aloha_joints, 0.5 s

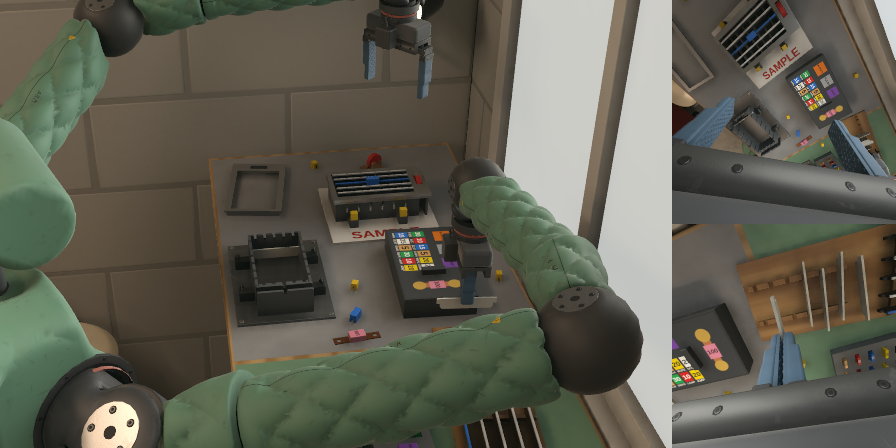R joints 124 50 -122 110 -72 78 -82, 733 -274 115, 0 0 -100, -72 -70 0, 2. L joints 119 17 -104 65 117 -97 46, 915 30 341, 0 0 -100, 0 -100 0, 110. Torso joints 460. Base. Camera -451 -1016 1127, 64 55 -54, 66 -75 1
[2.075, 0.295, -1.815, 1.128, 2.037, -1.696, 0.804, 1.00, 2.161, 0.871, -2.136, 1.915, -1.261, 1.361, -1.437, 0.02, 0.460, 0.000, 0.000, 0.000]

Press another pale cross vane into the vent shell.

[2.076, 0.294, -1.815, 1.128, 2.037, -1.696, 0.805, 1.00, 2.140, 0.675, -2.081, 1.931, -1.208, 1.305, -1.279, 0.00, 0.460, 0.000, 0.000, 0.000]
